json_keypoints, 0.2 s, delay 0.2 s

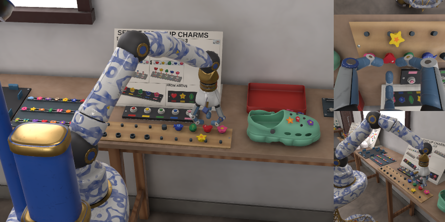R 472 -334 42, 0 2 -100, 50 86 2, 30, tips 0 -23 133, 20 11 133, -20 11 132. Base. Camera -1129 -495 1236, 80 15 -58, 16 -99 -4
{"arm": {"points": [472.0, -335.9, 161.6, 459.8, -355.3, 41.2, 484.9, -312.2, 42.1], "thumb": [0.0, -22.9, 132.6], "index": [19.8, 11.4, 132.6], "middle": [-20.0, 11.5, 132.5]}, "base": [0.0, 0.0, 0.000]}

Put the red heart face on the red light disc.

{"arm": {"points": [472.9, -334.1, 137.8, 460.1, -354.4, 17.6, 484.9, -311.0, 18.0], "thumb": [0.0, -22.8, 132.5], "index": [20.0, 11.4, 132.5], "middle": [-20.2, 11.5, 132.4]}}
